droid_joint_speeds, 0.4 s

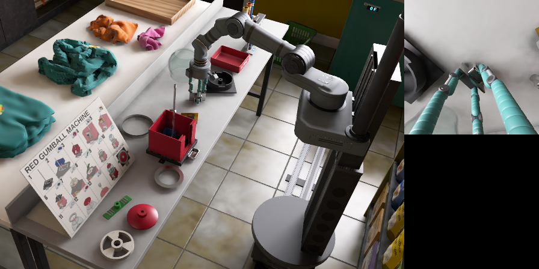R joints 25 -4 74 69 -11 44 -53, 626 -227 23, -1 0 -100, -35 94 1, 52. Torso joints 817. Base. Camera 270 1457 1362, 13 -72 -68, -96 -25 8

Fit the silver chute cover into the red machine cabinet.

[0.00, -0.01, -0.08, 0.08, 0.00, 0.01, -0.01, 0.68, 0.000, 0.000, 0.000, 0.000]
